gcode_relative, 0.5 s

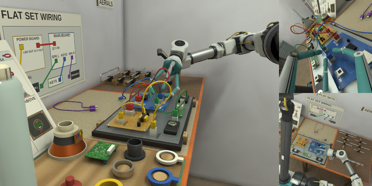R 502 -99 812, 4 90 -44, 31 -43 -85, 33, tips 0 -20 199, 27 16 200, -15 9 199. Base. Camera 315 671 1042, 32 -90 -29, -94 -34 1

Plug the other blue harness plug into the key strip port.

G91 G1 X43.3 Y-48.2 Z40.7 A-14.7 B-3.4 C5.5 S32.8
M100 (index) 0.0 -1.2 0.1
